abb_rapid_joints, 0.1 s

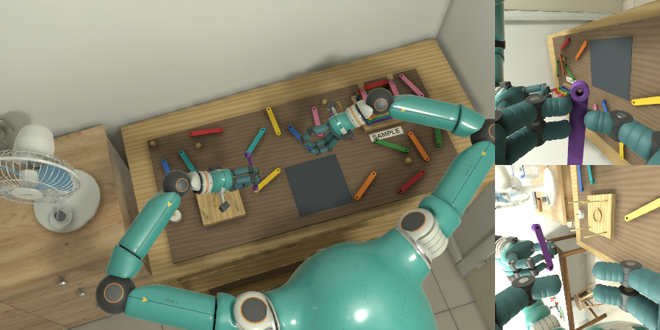R joints 79 91 -38 120 -36 47 -46, 444 -106 246, 7 90 -44, -10 -43 -90, 27, tips 0 -23 130, 12 21 131, -12 21 131. L joints 108 86 -68 117 -30 51 113, 422 62 241, -13 -85 -52, 23 48 -85, 10, tips 0 15 129, 12 -13 130, -12 -13 130. Torso joints 383. Base. Camera -126 250 1585, 40 -13 -91, -43 -90 -7
T_ROB_R: MoveAbsJ [79.0,91.1,-38.3,120.0,-36.3,46.7,-46.1], vmax, fine, tool0;
T_ROB_R: g_MoveTo 26.9;
T_ROB_R: Set_thumb [0.0,-22.8,129.6];
T_ROB_R: Set_index [11.5,21.2,130.6];
T_ROB_R: Set_middle [-11.5,21.2,130.6];
T_ROB_L: MoveAbsJ [108.2,85.6,-68.4,117.0,-30.3,50.9,112.7], vmax, fine, tool0;
T_ROB_L: g_MoveTo 10.3;
T_ROB_L: Set_thumb [0.0,14.6,128.8];
T_ROB_L: Set_index [11.5,-12.7,130.1];
T_ROB_L: Set_middle [-11.5,-12.9,130.0];
Set_torso [383.4];
Set_base [0.0,0.0,0.0];

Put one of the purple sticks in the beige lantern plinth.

T_ROB_R: MoveAbsJ [70.2,88.1,-33.1,119.5,-28.3,42.5,-57.7], vmax, fine, tool0;
T_ROB_R: g_MoveTo 26.7;
T_ROB_R: Set_thumb [0.0,-23.2,129.3];
T_ROB_R: Set_index [11.5,21.8,130.7];
T_ROB_R: Set_middle [-11.5,21.8,130.7];
T_ROB_L: MoveAbsJ [101.7,86.2,-65.8,120.3,-23.4,41.9,108.2], vmax, fine, tool0;
T_ROB_L: g_MoveTo 0.0;
T_ROB_L: Set_thumb [0.0,9.6,125.9];
T_ROB_L: Set_index [11.5,-7.8,127.9];
T_ROB_L: Set_middle [-11.5,-10.6,128.9];
Set_base [-0.1,0.0,0.0];
